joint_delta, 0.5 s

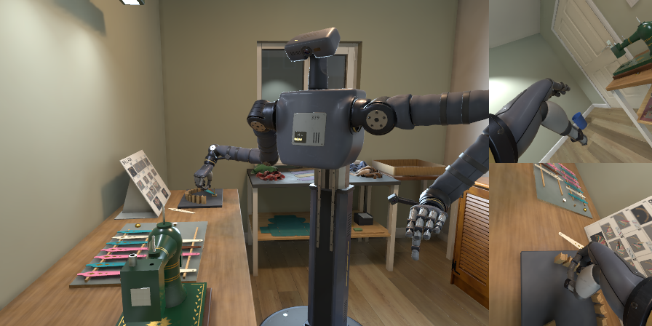R joints -50 17 85 88 87 -87 -77, 0 -626 71, -1 0 -100, 100 5 -1, 0, tips 17 39 107, 19 52 108, 6 43 74, -10 40 66, -21 39 59. L joints -13 98 -66 132 -77 -77 145, 337 379 153, 72 0 -70, -70 0 -72, 96, tips 15 12 123, 21 -106 124, 4 -106 125, -13 -107 122, -28 -104 102. Torso joints 710. Base. Camera 1126 480 459, -79 -60 -16, -60 80 -1

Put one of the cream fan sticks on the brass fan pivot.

R508504487523491505523509t500489501i498514500m500500500r500500499l500500500 L500500501500501501500500
